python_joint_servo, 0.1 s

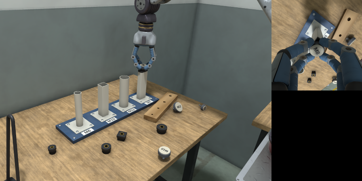R joints 0 36 87 0 58 145, 915 -4 938, -1 0 -100, -82 -57 1, 9, tips 19 -12 145, 18 13 146, -18 13 146, -18 -12 146. Torso joints 357. Base. Camera 318 695 1261, 60 -67 -44, -72 -69 6
arm.servo_j([0.006, 0.621, 1.521, 0.001, 1.009, 2.528])
arm.gripper.move(0.009)
arm.move_thumb(0.019, -0.012, 0.145)
arm.move_index(0.018, 0.013, 0.146)
arm.move_middle(-0.018, 0.013, 0.146)
arm.move_ring(-0.018, -0.012, 0.146)
torso.move(0.357)
base.move(0.000, 0.000, 0.000)

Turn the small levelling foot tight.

arm.servo_j([0.006, 0.621, 1.520, 0.000, 1.013, 2.845])
arm.gripper.move(0.010)
arm.move_thumb(0.019, -0.013, 0.145)
arm.move_middle(-0.018, 0.013, 0.145)
arm.move_ring(-0.018, -0.013, 0.146)
